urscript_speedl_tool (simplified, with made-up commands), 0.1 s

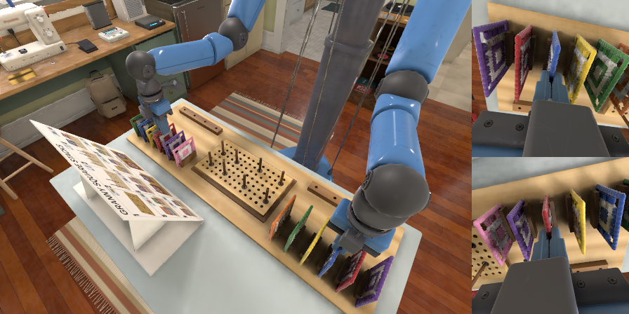R -254 526 567, 0 100 0, -77 0 64, 6. L 218 505 172, 0 100 0, -76 0 64, 6. Base. Camera 634, -2 77 64, 100 2 0

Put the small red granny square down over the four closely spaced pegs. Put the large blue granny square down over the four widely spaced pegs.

right: speedl(in_tool([-0.018, 0.007, -0.135, 0.00, 0.45, -0.18]), a=5)
right: rq_move(255)
left: speedl(in_tool([-0.028, -0.004, -0.151, 0.00, 0.47, 0.17]), a=5)
left: rq_move(255)
set_base([0.000, 0.000, 0.00])
